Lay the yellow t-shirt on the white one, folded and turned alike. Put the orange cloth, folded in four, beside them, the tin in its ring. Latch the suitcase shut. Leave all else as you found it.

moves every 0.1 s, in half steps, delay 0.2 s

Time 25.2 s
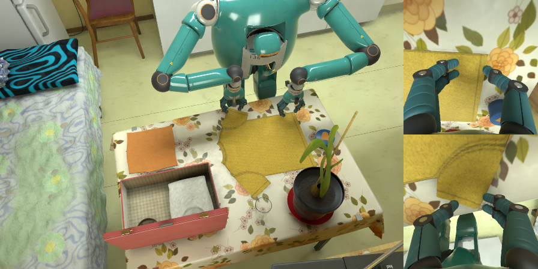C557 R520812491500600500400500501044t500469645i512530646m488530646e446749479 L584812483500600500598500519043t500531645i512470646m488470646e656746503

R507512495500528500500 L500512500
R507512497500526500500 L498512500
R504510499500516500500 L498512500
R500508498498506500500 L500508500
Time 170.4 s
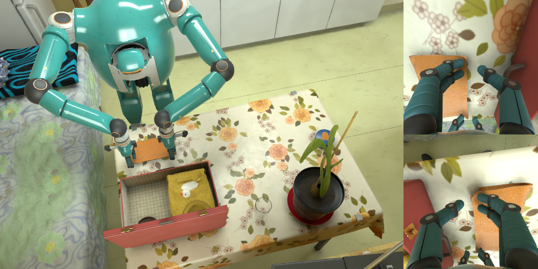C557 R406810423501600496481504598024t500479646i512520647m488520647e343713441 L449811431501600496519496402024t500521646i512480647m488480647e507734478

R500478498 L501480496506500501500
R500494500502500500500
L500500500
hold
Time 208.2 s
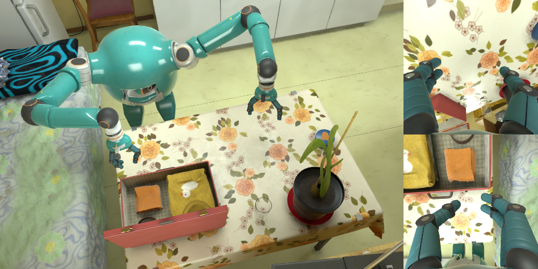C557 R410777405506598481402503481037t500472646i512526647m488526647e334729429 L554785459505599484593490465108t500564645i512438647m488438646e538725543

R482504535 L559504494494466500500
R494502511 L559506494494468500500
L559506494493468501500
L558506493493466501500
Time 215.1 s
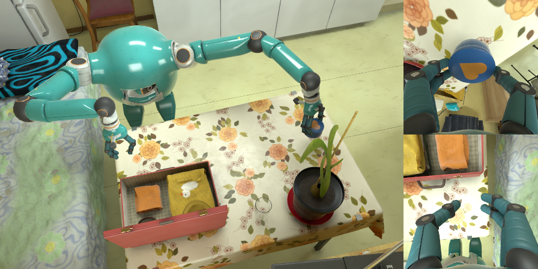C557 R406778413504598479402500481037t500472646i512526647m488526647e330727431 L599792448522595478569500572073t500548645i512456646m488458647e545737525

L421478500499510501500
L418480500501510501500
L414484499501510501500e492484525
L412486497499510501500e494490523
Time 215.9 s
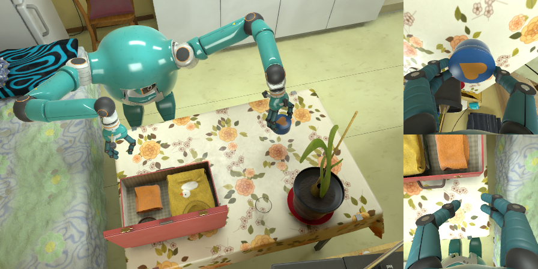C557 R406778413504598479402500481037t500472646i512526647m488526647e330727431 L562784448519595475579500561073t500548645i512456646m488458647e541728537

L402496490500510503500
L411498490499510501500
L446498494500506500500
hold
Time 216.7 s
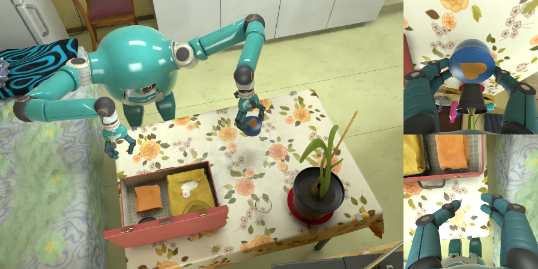C557 R406778413504598479402500481037t500472646i512526647m488526647e330727431 L536782445517595474584500555073t500548645i512456646m488458647e542729534

B500500473
B500500455
B500500444
B500500441
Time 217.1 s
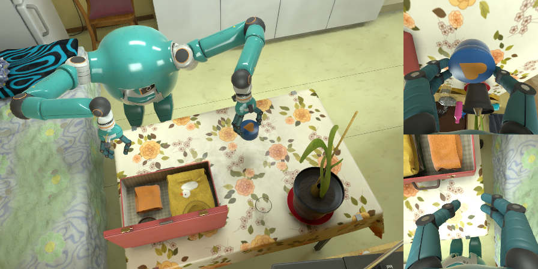C557 R393778414502598479400500491037t500472646i512526647m488526647e322727437 L526782433514595472589500546073t500548645i512456646m488458647e541729524

B500500446
B500500457
B500500474
hold
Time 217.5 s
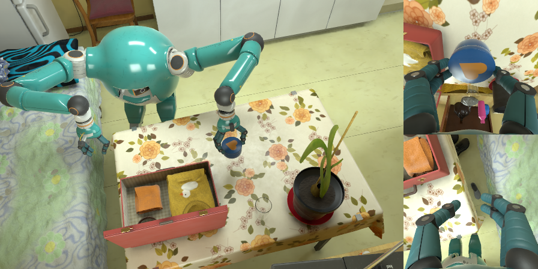C557 R376778416499598479400501505037t500472646i512526647m488526647e306727452 L510782417510595471594500533073t500548645i512456646m488458647e537729502

hold
L474498480500506500500 B500500500
L447494460500512500500
L435494448502514501500
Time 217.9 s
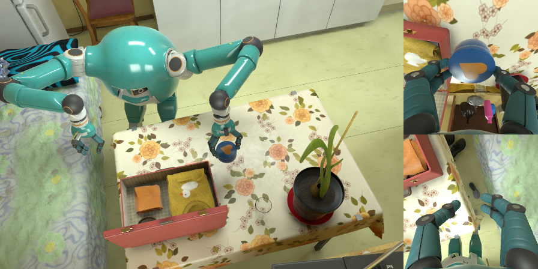C557 R374777417499598479400500507037t500472646i512526647m488526647e305727454 L506782414509595470595500530073t500548645i512456646m488458647e536730497

L435494448503516499500
L435496448501516498500
L433496447500514500500
L432496446500514500500
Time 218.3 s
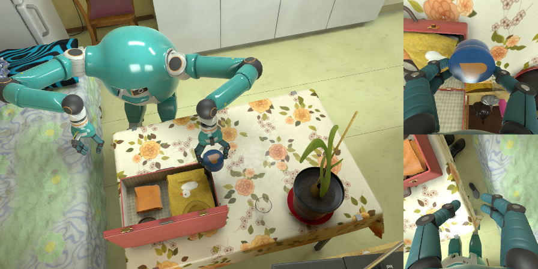C557 R374778417499598479400500507037t500472646i512526647m488526647e305727454 L491781402506596471598499518073t500548645i512456647m488458647e534742476

L431498444500514500500e456528421
L431500444500514500500e447520423
L433500445500514500500e446516429
L433502445502516501500
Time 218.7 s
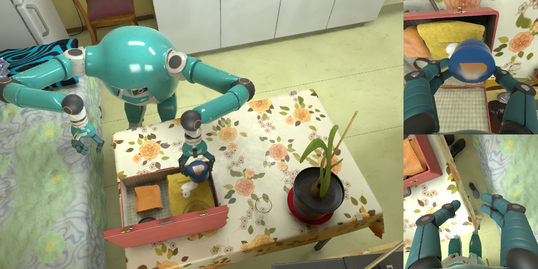C557 R374778417499598479400500507037t500472646i512526647m488526647e305727454 L476781390503596471600500508073t500548645i512456647m488458647e524749458

L433502445500516500500
L436504447500514500500
L438504448500514500500
L440506449501514498500
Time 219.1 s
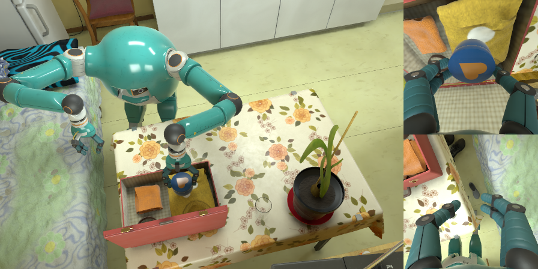C557 R374778417499598479400500507037t500472646i512526647m488526647e305727454 L461782378499596473600500496073t500548645i512456647m488458647e510752445

L439508450500516500500
L442510452500516500500
L445512454500514500500
L451512457500514500500
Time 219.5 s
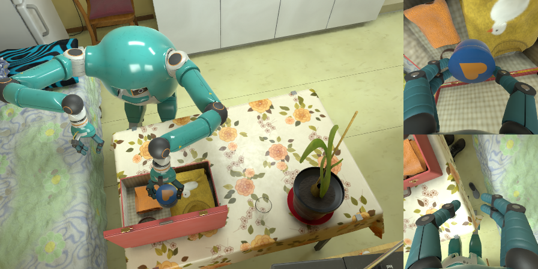C557 R374778417499598479400500507037t500472646i512526647m488526647e305727454 L447784367496597474599500484073t500548645i512456647m488458647e495753436

L453514461500514500500
L457518463500514500500
L462520466500514500500
L466522471500516500500
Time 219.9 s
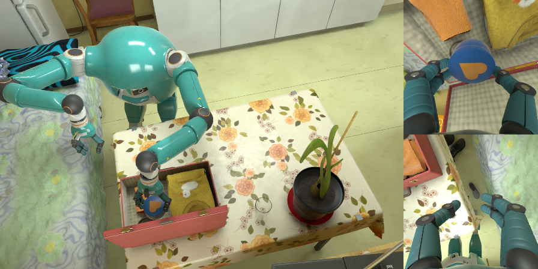C557 R374778417499598479400500507037t500472646i512526647m488526647e305727454 L437787358493597476596500473073t500548645i512456647m488458647e482753431

L470524476500516500500
L477526480500514500500
L483526485500512500500
L491516492500508500500
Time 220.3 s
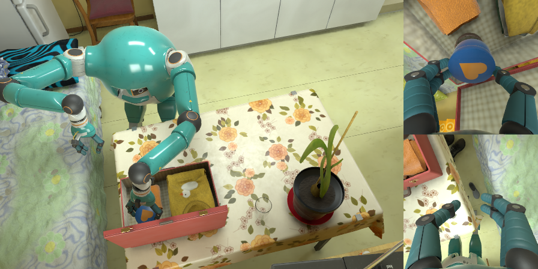C557 R374778417499598479400500507037t500472646i512526647m488526647e305727454 L430793353490597478593500462073t500548645i512456647m488458647e472754429

hold
L500500500
hold
hold
hold
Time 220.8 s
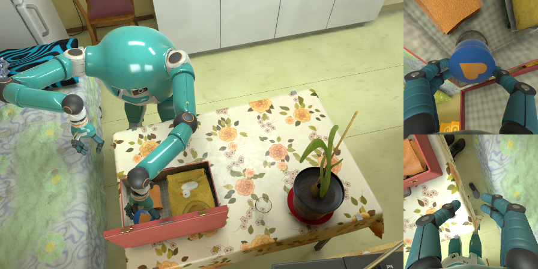C557 R374778417499598479400500507037t500472646i512526647m488526647e305727454 L429795352490597478591500459073t500548645i512456647m488458647e470755429

hold
L497500501
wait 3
L498510496
L497524494
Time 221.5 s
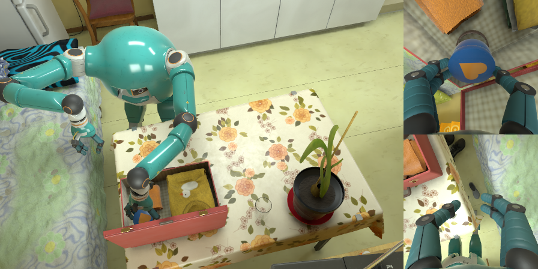C557 R374778417499598479400500507037t500472646i512526647m488526647e305727454 L429795352490597478591500459073t500548645i512456647m488458647e470755429

L497532494
L497532494
L498532496
L498532499
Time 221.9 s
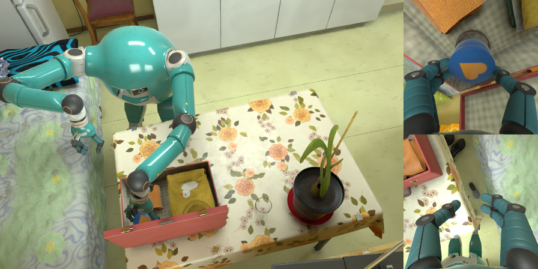C557 R374778417499598479400500507037t500472646i512526647m488526647e305727454 L428801350490597478591501459073t500548645i512456647m488458647e468758428

L500520500
hold
hold
L501504498
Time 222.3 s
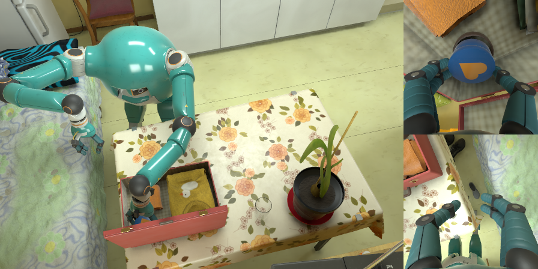C557 R374778417499598479400500507037t500472646i512526647m488526647e305727454 L428806350490597478591501459073t500548645i512456647m488458647e469760428

L501510498
L501512498
L500510500
L500510500
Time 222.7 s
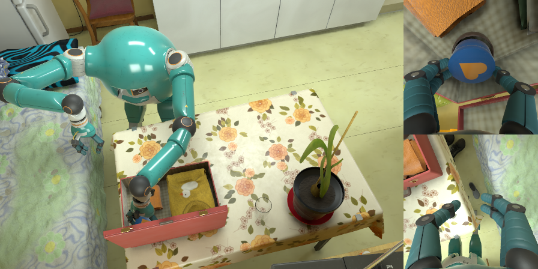C557 R374778417499598479400500507037t500472646i512526647m488526647e305727454 L428808350490597478591501459073t500548645i512456647m488458647e468761428

L500510500
L500510500
L500510500
L500510500
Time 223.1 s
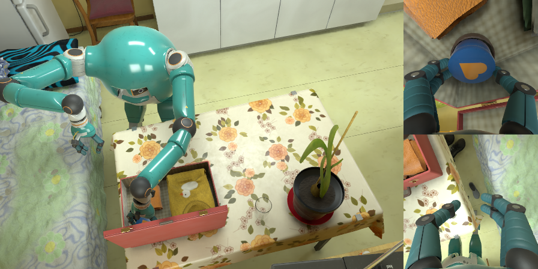C557 R374778417499598479400500507037t500472646i512526647m488526647e305727454 L428810350490597478591501459073t500548645i512456647m488458647e468762428

L500510500
hold
hold
L500502500t500486499i500512499m500510498
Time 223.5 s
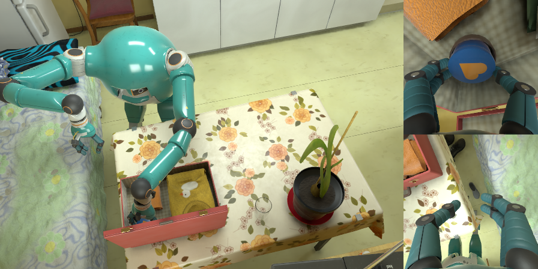C557 R374778417499598479400500507037t500472646i512526647m488526647e305727454 L428812350489597478591501459073t500548645i512456646m488458647e469763429

L500500500t500495500i500504500m500504500
Lt500501500i500499500m500499500
Lt500502500i500498500m500498500
Lt500503500i500497500m500497500
L500498500t500504500i500496500m500496500
L500486500t500506500i500493500m500490500e503484499
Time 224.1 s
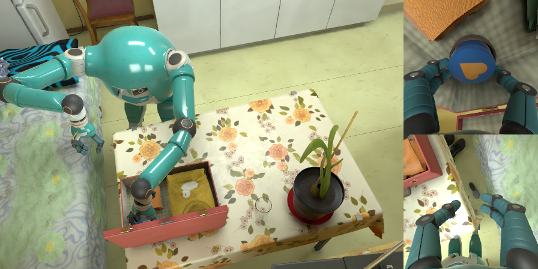C557 R374778417499598479400500507037t500472646i512526647m488526647e305727454 L428812350489597478591501459078t500550645i512454646m488457646e468763428

L502472501t500503500
L503462506m500494500
L503456511
L504454509
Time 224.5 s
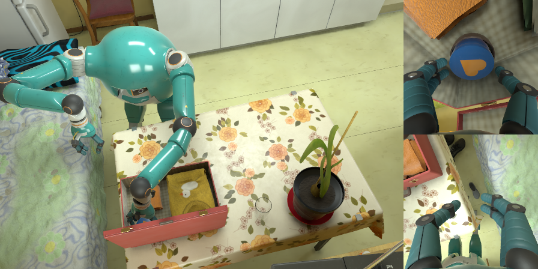C557 R374778417499598479400500507037t500472646i512526647m488526647e305727454 L428808350490597478591500459090t500555645i512448647m488448647e470759428

L506454510
L511452518497492501500
L518452524492484502500
L522452526492480502500
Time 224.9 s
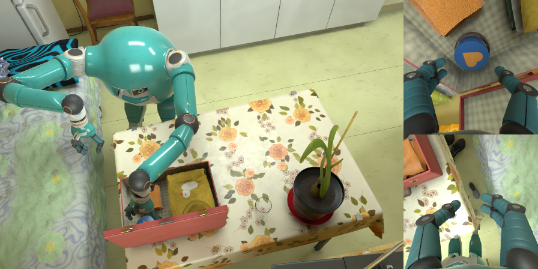C557 R374778417499598479400500507037t500472646i512526647m488526647e305727454 L429796353490597477592500461090t500555645i512447646m488447647e474755429

L522454526494480503500
L520452525492480502500
L518456524492482502500
L512472516496490502500
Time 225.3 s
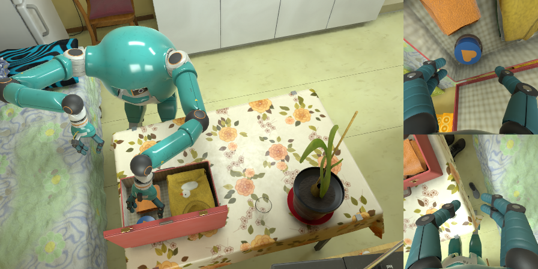C557 R374778417499598479400500507037t500472646i512526647m488526647e305727454 L434787358492595470597500474090t500555645i512447646m488447647e485753432

hold
hold
hold
hold
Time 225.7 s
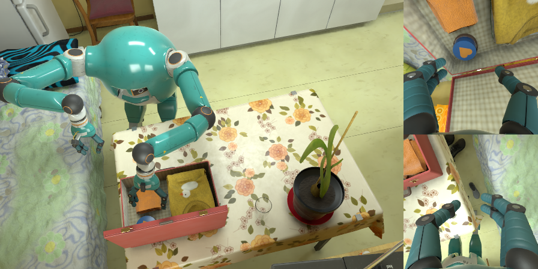C557 R374778417499598479400500507037t500472646i512526647m488526647e305727454 L436782360493594466598500481090t500555645i512447646m488447647e487752432

R500502500 L500494500
Re499494502 L500486500e495498501
R500502500e499486502 L500480500e493496500
Re499482502 L500474500e492488502
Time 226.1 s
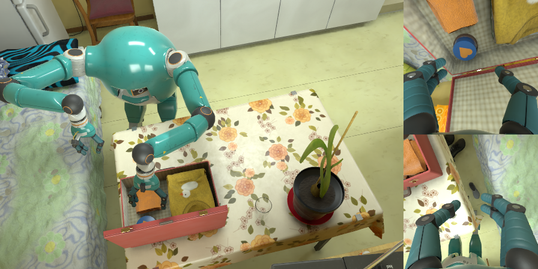C557 R374778417499598479400500507037t500472646i512526647m488526647e305727454 L436781360493594467598500480090t500555645i512447646m488447647e486752432

R500504500e497482501 L500470500498500499500e492482502
Re499480502 L500464500e491476504
Re499476502 L500462500e491472504
R500502500e501474503 L500462500e488468505
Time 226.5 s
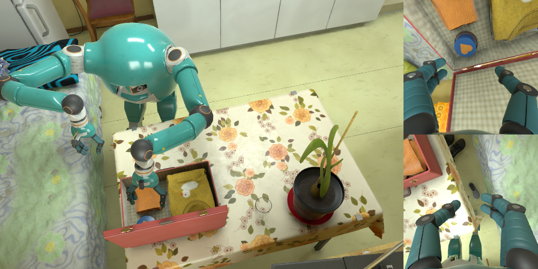C557 R374778417499598479400500507037t500472646i512526647m488526647e304723454 L436774360493594466598500480090t500555645i512447646m488447647e485748433

Re501474503 L500460500e490466506
Re501474503 L500462500e490468506
Re502476504 L500468500e490470506
R501498498e502476504 L500470500e489472507
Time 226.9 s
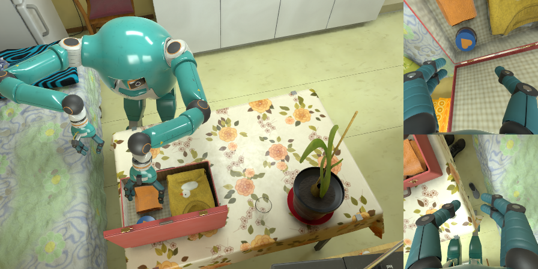C557 R374778417499598479400500507037t500472646i512526647m488526647e305717455 L436765360493594466598500480090t500555645i512447646m488447647e482740434

Re502480504 L500478500e490480506
R500498500e501484505 L501486498e493486505
R499500502e499494502 Le493498500
L501498498500500500500
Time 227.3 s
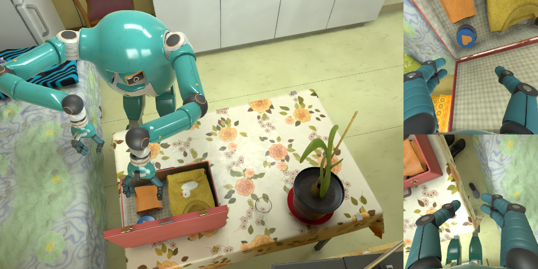C557 R374778417499598479400500507037t500472646i512526647m488526647e305712456 L436759360493594466598500480090t500555645i512447646m488447647e480736435

L500504500
hold
hold
hold
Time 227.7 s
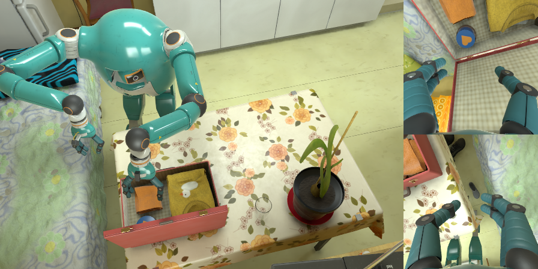C557 R374778417499598479400501507037t500472646i512526647m488526647e305712456 L436760360493594466598500480090t500555645i512447646m488447647e480736435

L504488500498488508500t500492500i500505500m500505500
L511478502493476517500t500485500i500512500m500512500
L514476504490472517500t500487500i500512500m500512500
L515476502492472518500t500493500i500512500m500512500
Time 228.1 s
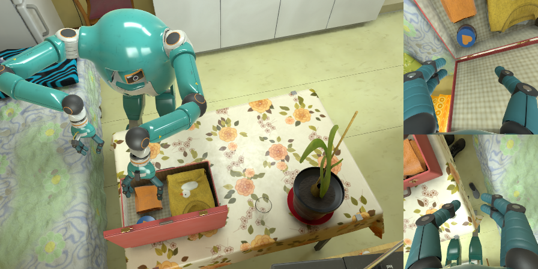C557 R374778417499598479400501507037t500472646i512526647m488526647e305712456 L437758360492593464599504487084t500551645i512449646m488449647e482736436

L514476499492472518500t500497500i500505500m500505500
L515476497492472518500t500498500i500504500m500504500
L515478497492474518500t500502500i500504500m500504500
L515478497490474517500t500495499i500509499m500509499
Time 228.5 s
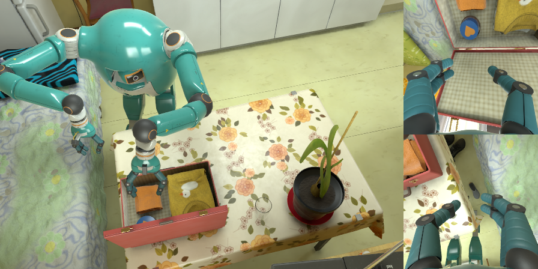C557 R374778417499598479400501507037t500472646i512526647m488526647e305712456 L440752360488589456598517508062t500541646i512461647m488461647e487738437

L516476496490472517500t500497500i500502500m500502500
L517478494492472518500t500490499i500505499m500505499
L516478493492474518500t500500501i500496500m500496500
L516480493492474518500t500502500
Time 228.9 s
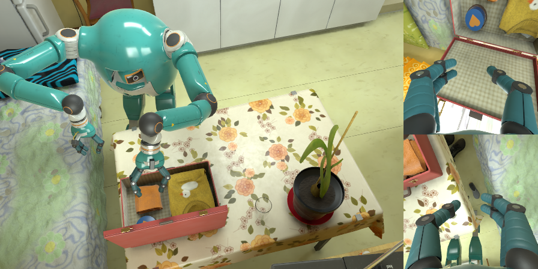C557 R374778417499598479400501507037t500472646i512526647m488526647e305712456 L443747359486584447591531526054t500537645i512467646m488467646e490740439

L517480491492472518500i500496501
L516482488490472517500t500502500
L516482488490472517500
L516482488493472517500
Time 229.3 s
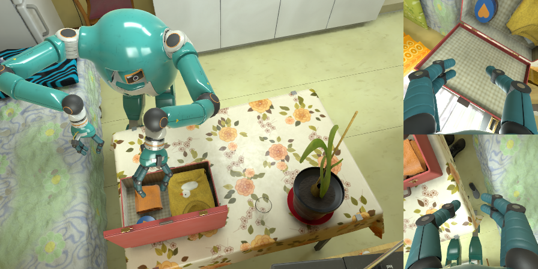C557 R374778417499598479400501507037t500472646i512526647m488526647e305712456 L447743357487578439579545542057t500538645i512463646m488464646e492741439

L515482486492474518500
L513482485490474517500
L513484485490472517500
L515486483492472518500
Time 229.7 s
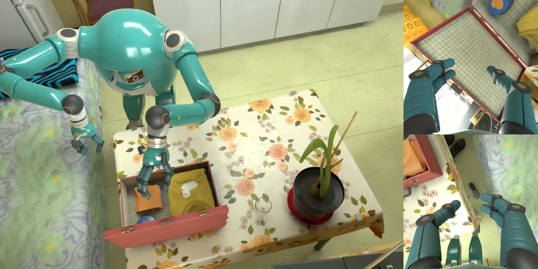C557 R374778417499598479400501507037t500472646i512526647m488526647e305712456 L451739354491573432561558554058t500538645i512463647m488463646e492742440

L514486480492474518500
L512486479490474517500
L512488479490472517500
L512490479492472518500
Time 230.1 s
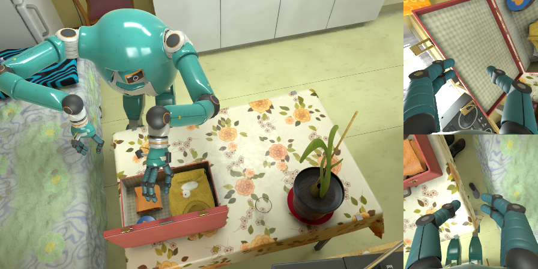C557 R374778417499598479400501507037t500472646i512526647m488526647e305712456 L454735349496567426540569560058t500538645i512463647m488463646e491743439

L510488478492472518500
L510490476491472516500
L508490475491474516500
L509492473490474517500
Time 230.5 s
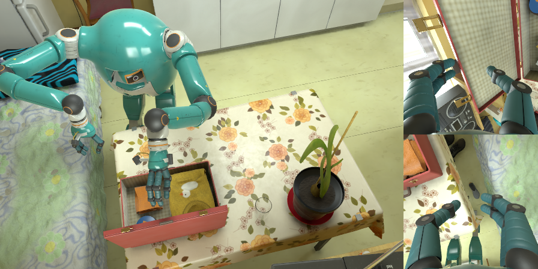C557 R374778417499598479400501507037t500472646i512526647m488526647e305712456 L456733344504562422517577562058t500538645i512463647m488463646e487743438

L507494472490472517500
L506496473491474516500
L503496483494484510500
hold
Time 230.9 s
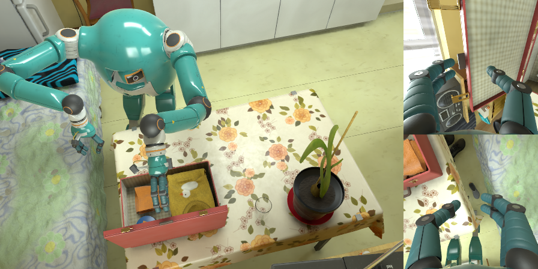C557 R374778417499598479400501507037t500472646i512526647m488526647e305712456 L458732338513558420494581558058t500538645i512463647m488463646e481741436

L500500500
hold
hold
hold
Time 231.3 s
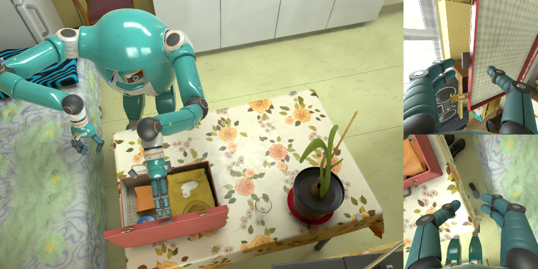C557 R374778417499598479400501507037t500472646i512526647m488526647e305712456 L459731337515557419489582556058t500538645i512463647m488463646e481741436

L501504494503500499500t500503500i500497500m500497500
L504508486506500501500
L504510481506500501500
L504508481506500501500
L503508483506500501500
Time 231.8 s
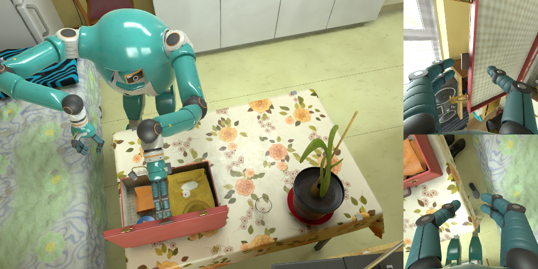C557 R374778417499598479400501507037t500472646i512526647m488526647e305712456 L459732335515559421489580558062t500540645i512461647m488461646e479739435

L503508483506500501500
L502518485
L503524488503500502500
L503524495
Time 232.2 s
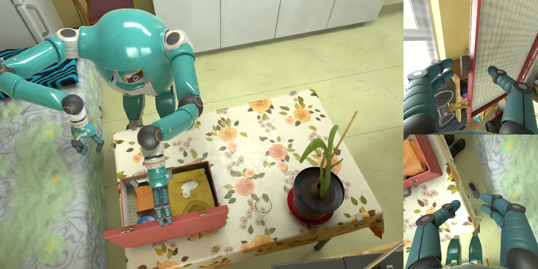C557 R374778417499598479400501507037t500472646i512526647m488526647e305712456 L460735331515563424488578562063t500541645i512461647m488461646e475736434

L500516500500500500500
L500516504
L500514504
L501510503
